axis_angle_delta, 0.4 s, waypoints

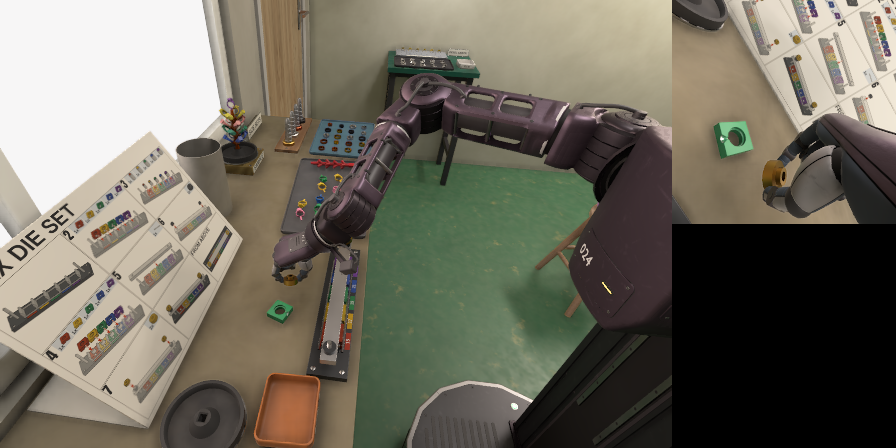R 571 -91 48, 10 -18 -98, 97 23 6, 12, tips 12 23 104, 14 57 106, 6 38 53, -9 36 47, -18 35 43. Camera 444 370 568, 7 -77 -63, -99 -12 3

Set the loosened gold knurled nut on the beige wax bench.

position: 1.3 -2.9 0.1; rotation: 0.60 0.12 -0.79 26.4; gripper: 0.0; thumb: 0.1 1.3 -0.4; index: 0.1 -1.3 -0.4; middle: 0.0 0.0 0.1; ring: 0.0 0.0 0.0; little: 0.1 -0.1 0.1
